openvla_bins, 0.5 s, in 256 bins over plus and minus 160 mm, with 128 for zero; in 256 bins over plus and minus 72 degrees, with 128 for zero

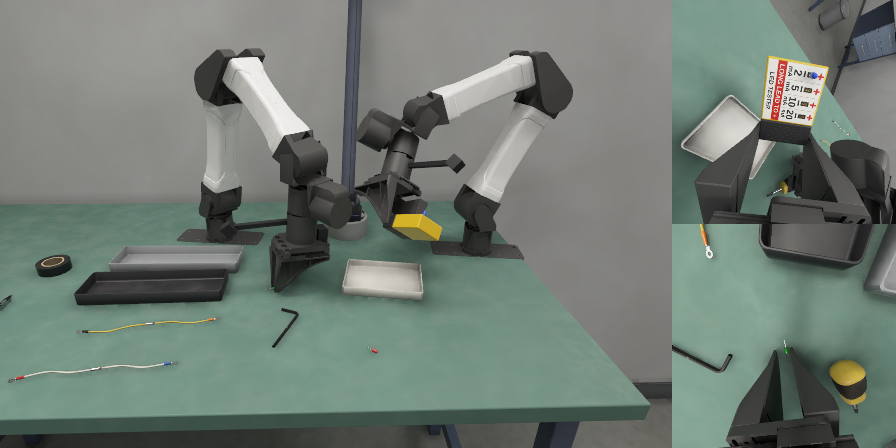R -114 115 810, -9 93 35, -40 -36 84, 17. L 111 1 754, -28 91 -31, -76 -40 -51, 55. Camera 450, 0 -91 -41

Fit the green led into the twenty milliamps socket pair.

129 127 127 127 128 127 58 128 128 128 128 128 128 152
